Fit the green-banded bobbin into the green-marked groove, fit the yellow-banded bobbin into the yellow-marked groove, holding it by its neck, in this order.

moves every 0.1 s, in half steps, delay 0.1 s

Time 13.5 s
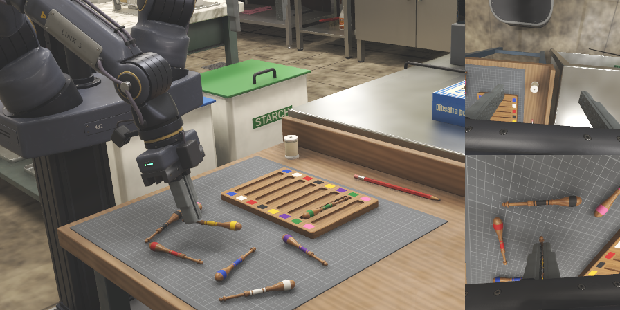C521 R472622507524597489541500591003e400521543 L505569608500600500577500564110e483484678

R517464508500464500500
R525476514499460502500
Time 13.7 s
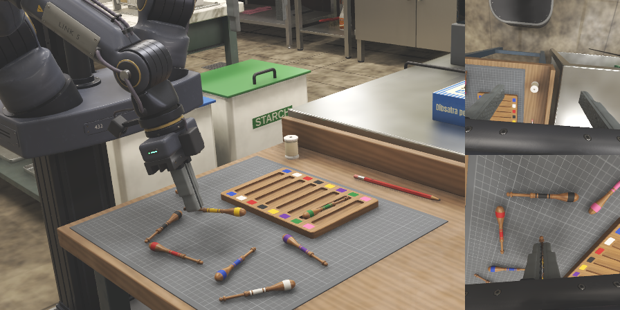C521 R474618508525597492529500596003e399521543 L505569607500600500577500564110e483484678

R532484517500462503500
R546488522500462503500
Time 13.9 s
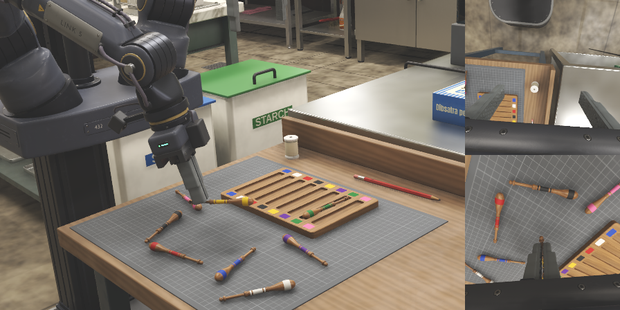C521 R477616510524597496516500599003e400523542 L505569607500600500577500564110e483484678

R556492525500462500500
R564498528500460500500
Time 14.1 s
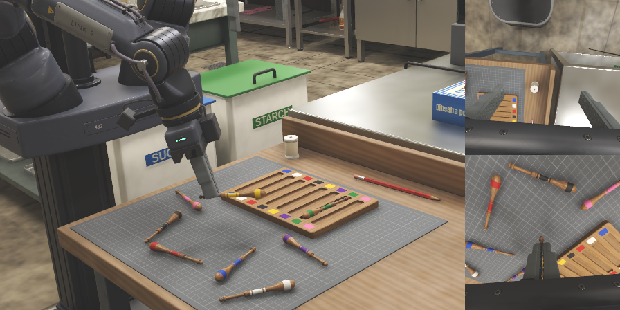C521 R483615512524597499502500600003e404526542 L505569607500600500577500564110e483484678

R566500529500462500500
R566504529500462500500
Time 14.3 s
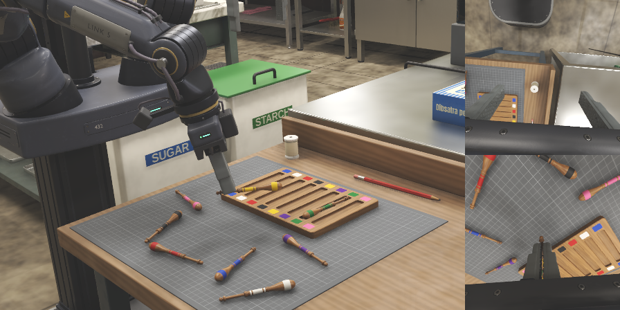C521 R490616515524597503488500599003e409530542 L505569607500600500577500564110e483484678

R563506530498462499500
R560508527497460500500
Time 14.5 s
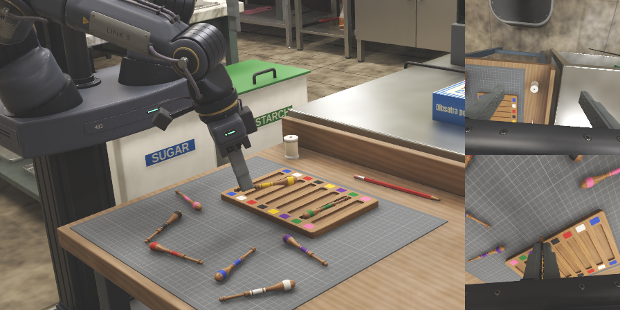C521 R497616518523597506474500597003e414535543 L505569607500600500577500564110e483484678

R552510524499462502500
R544512521499462502500
